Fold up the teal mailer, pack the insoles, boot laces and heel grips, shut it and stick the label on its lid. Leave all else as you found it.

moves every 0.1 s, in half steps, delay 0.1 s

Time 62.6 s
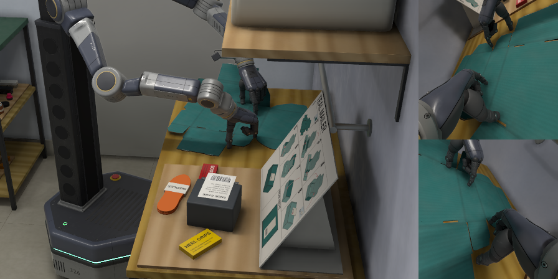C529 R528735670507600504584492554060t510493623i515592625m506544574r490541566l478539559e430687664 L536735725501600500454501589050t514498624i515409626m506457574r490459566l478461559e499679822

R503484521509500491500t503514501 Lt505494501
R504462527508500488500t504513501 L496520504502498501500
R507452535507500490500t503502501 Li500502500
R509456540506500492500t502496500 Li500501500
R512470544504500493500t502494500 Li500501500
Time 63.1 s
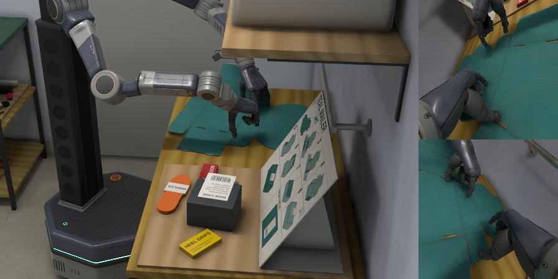C529 R530727677513599509583484553047t514506625i515592625m506544574r490541566l478539559e428689665 L536735725500600500454500589049t517498625i515410625m506457574r490459566l478461559e499679822

R512482544504500493500 Lt502495500
R514496547505500494500 Lt502496500i500501501
R515510550505500494500t500499500e504510513 Lt501496500i500500501
R512526551504500491500
R511542546505500489500 Lt501497500
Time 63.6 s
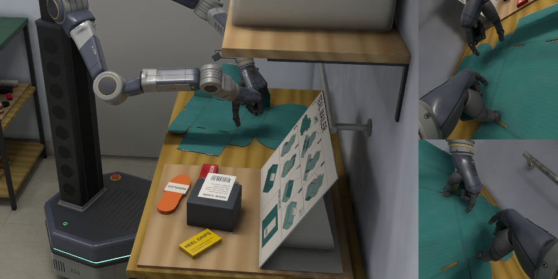C529 R534725690519597513582477553052t515502624i515592625m506544574r490541566l478539559e428691668 L536735725500600499454501589049t517497624i515409626m506457574r490459566l478461559e499679822

R509552531506500492500
R502550519506500492500 Lt500498500i500499499
R484524514501500498500
R461512520496498507500 Lt500499500
R438494520494498513500t505500501 Lt501500500
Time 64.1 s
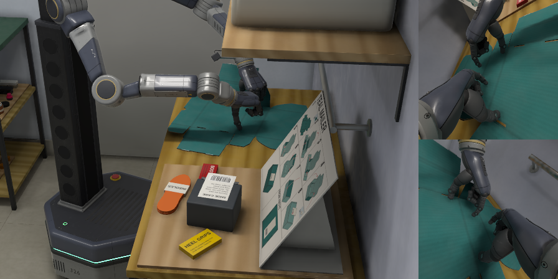C529 R532732697523596514581473552049t510504624i515592625m506544574r490541566l478539559e425697672 L536735725500600500453500588049t516497624i515409625m506457574r490459566l478461559e499679822

R423480515492500516500t507497500 L496518504i500498500
R446480504492502512500t503499500 Lt500499501
Rt500499500e491496491
R496500500 Li500497501
Lt501501500
